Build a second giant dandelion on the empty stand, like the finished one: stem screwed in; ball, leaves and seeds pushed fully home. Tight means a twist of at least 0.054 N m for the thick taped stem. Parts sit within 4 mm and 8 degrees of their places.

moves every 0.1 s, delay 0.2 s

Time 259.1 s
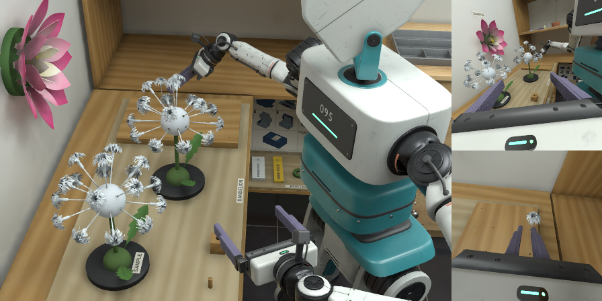C536 R453768697428569509515502599024e556726639 L513715478461517591592500539128e610693394

R485512502
R492506501
hold
hold
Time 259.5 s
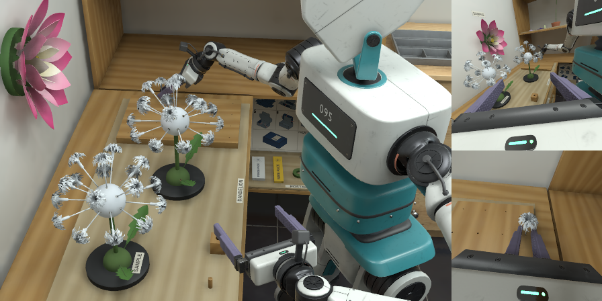C536 R445777700429570512517500599024e546726639 L513715478461517591592500539128e609693394

hold
R500500500500500500476
hold
hold
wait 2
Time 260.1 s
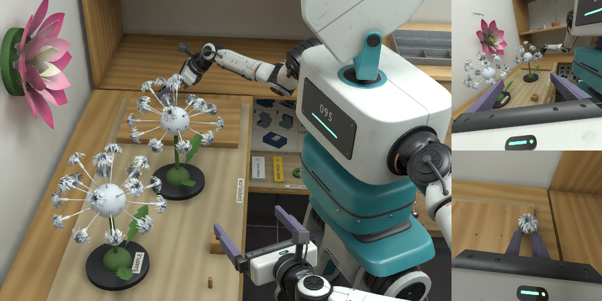C536 R444777700429569512517500599024e546725639 L513715478461517591592500539128e609693394

hold
hold
hold
R500493500
R500484500e503499501
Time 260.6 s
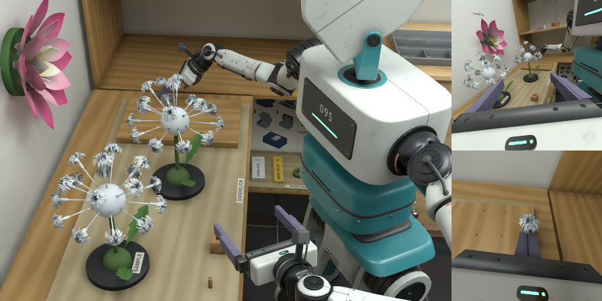C536 R444777700429569512517500599001e546725639 L513715478461517591592500539128e609693394

R500474499
R501468496500498501500
R506466481500491502500
R512468463499483503500
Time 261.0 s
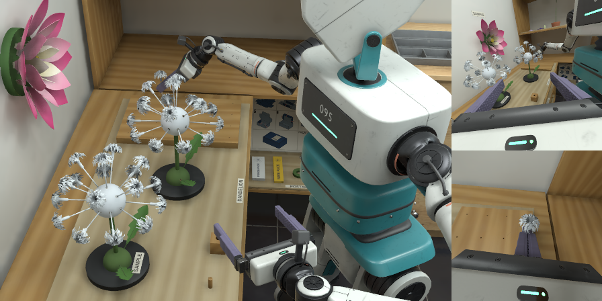C536 R444769700429569512517500599001e547725640 L513715478462517591592500539128e609693394

R516472449499475506500e521506495
R517474440499470508500e518508492
R518474438500468510500e515508493
R518471438502468512500e511506494
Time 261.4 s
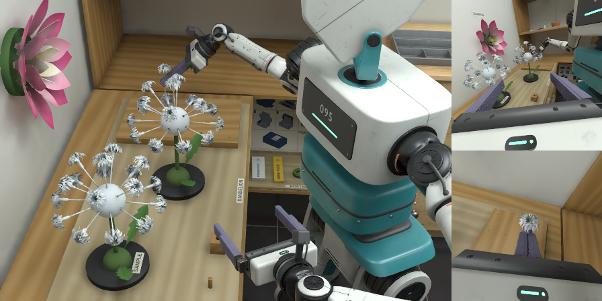C536 R450756683424565491488501599001e555725640 L513715477462517591592500539128e609693394

R519467440503468513500e508505494
R520465441503468514500
R522465442503469516500
R523465444504470517500
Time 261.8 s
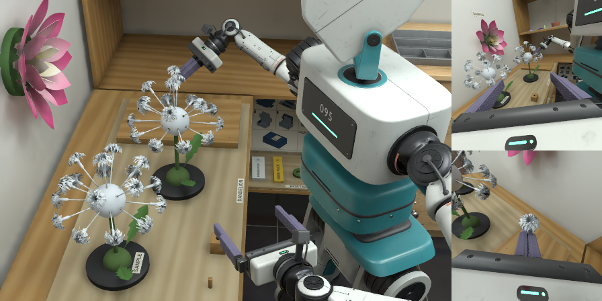C536 R458742656426553458446490583001e561727637 L513715478462517591592500539128e609693394

R526464445504470518500
R528465446504470519500
R530466448505470521500e504499501
R532467448505471521500e511491506
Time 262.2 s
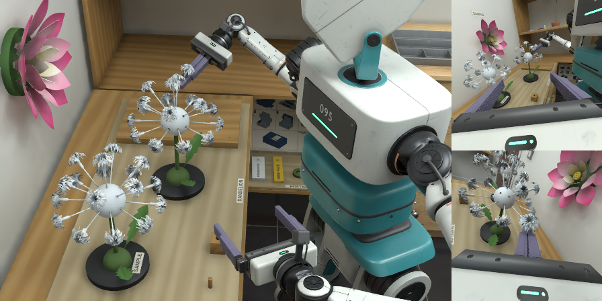C536 R469727632440540431420468551001e563729635 L513715478462517591592500539128e609693394

R533472449504472521500e512489507
R530478452503474520500e507493504
R517490462502481515500e500501500
R504500473501489509500
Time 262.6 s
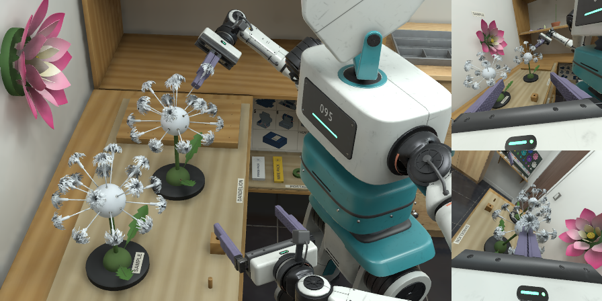C536 R482714610462531413421440513001e567727637 L513715478462517591592500539128e609693394

R496505484
R493507492
R493507496
R495506497
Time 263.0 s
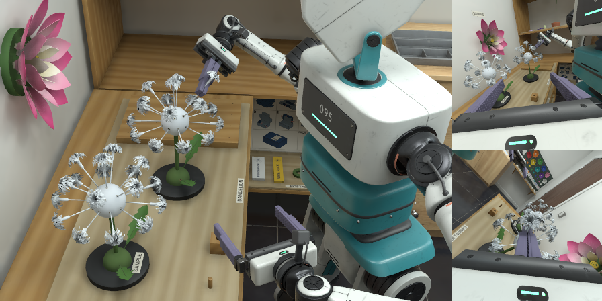C536 R484714600471529409427431501001e566728636 L513715478461517591592500539128e609693394

R497503498
hold
hold
R497503500
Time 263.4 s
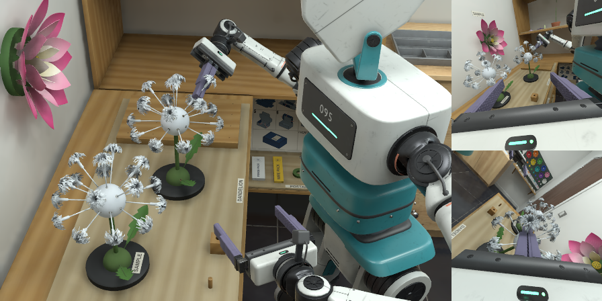C536 R482716598471529409427431502001e565729635 L513715478461517591592500539128e609693394

R495505499500500501500
R494504498
R495504498
R496506498
R494508498
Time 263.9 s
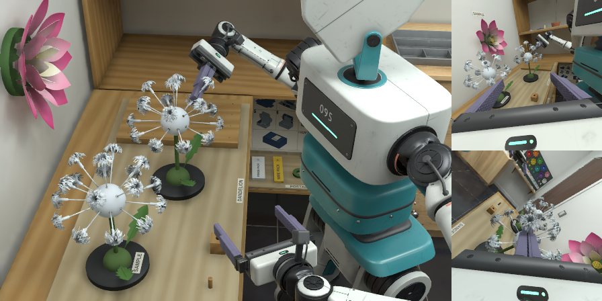C536 R480718598471528409428431502001e564729635 L513715478461517591592500539128e609693394

R493507498
R494506498
R496504499
hold
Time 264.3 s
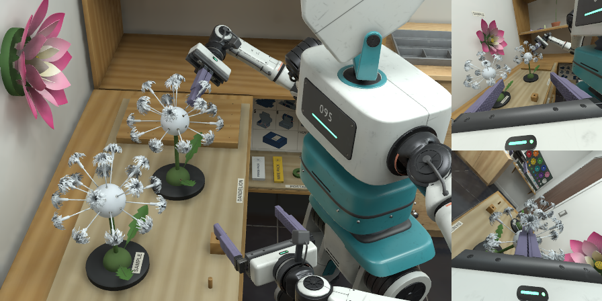C536 R478720597471528408428431502001e563730635 L513715477461517591592500539128e609693394

hold
R500500500500500500500
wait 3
R499500500500500500513
hold
hold
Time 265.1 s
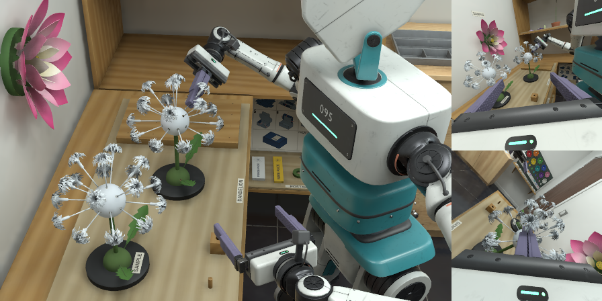C536 R477721596471528408428431502001e562730635 L513715478461517591592500539128e609693394

hold
hold
R501500500
hold
hold
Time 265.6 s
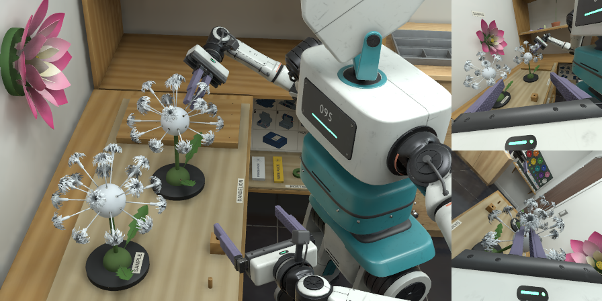C536 R477721596471528408428431501014e562730635 L513715478461517591592500539128e609693394

R501499505
R503497512
R507494522
R510489531500500500505e505484513
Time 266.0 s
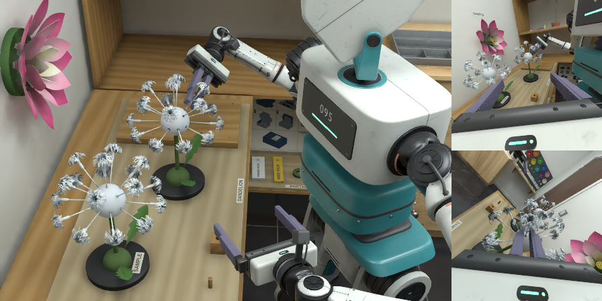C536 R478721597471528408428431502014e562730635 L513715477461517591592500539128e609693394

R511480536e509470522
R511470537501500499516e504469523
R509459529e496475518
R506453519500500500508e491479514
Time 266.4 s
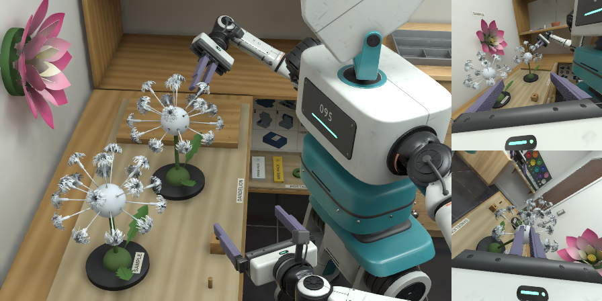C536 R481716610471528408428431502019e564723641 L513715478461517591592500539128e609693394

R504455512e490481512
R503462509
R502473506
R501484504
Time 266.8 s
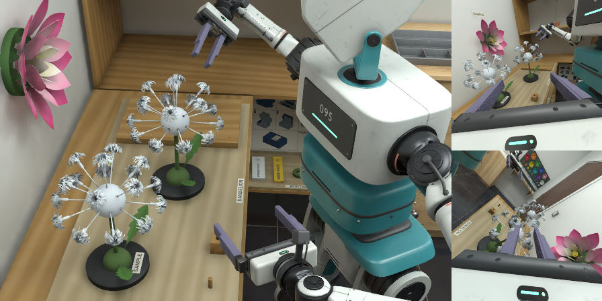C536 R484699619471529409428431501038e561713648 L513715478461517591592500539128e609693394

R500493502
R500498500499500500503
hold
hold
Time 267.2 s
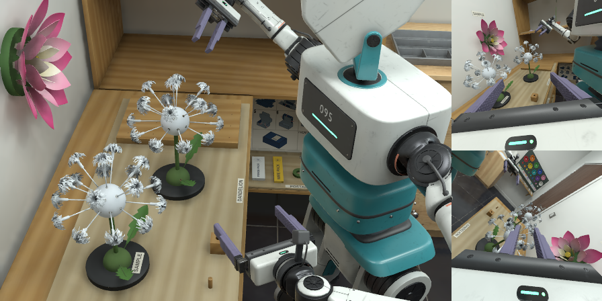C536 R485688622471529409428431501038e559709650 L513715478461517591592500539128e609693394

hold
hold
hold
hold
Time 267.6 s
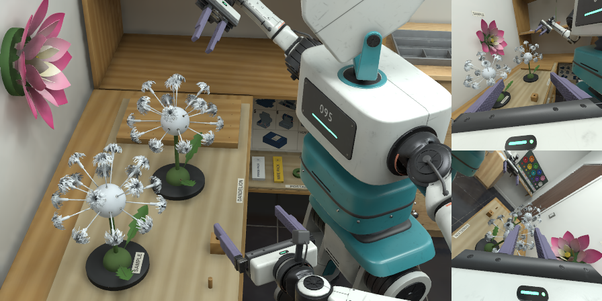C536 R485688622471528409428431502041e559709650 L513715478461517591592500539128e609693394

hold
hold
hold
hold
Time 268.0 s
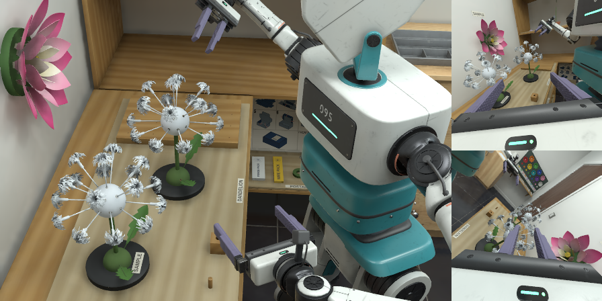C536 R485688622471528409428431502041e559709650 L513715478461517591592500539128e609693394

hold
hold
hold
hold
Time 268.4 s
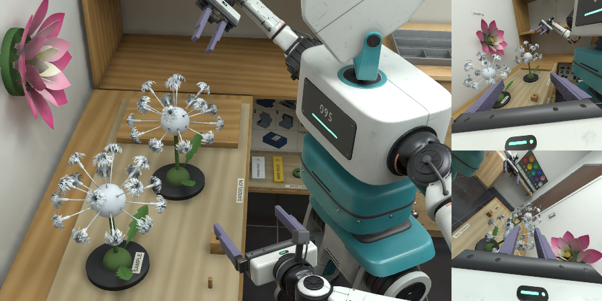C536 R485688622471528409428431502041e559709650 L513715478461517591592500539128e609693394

done
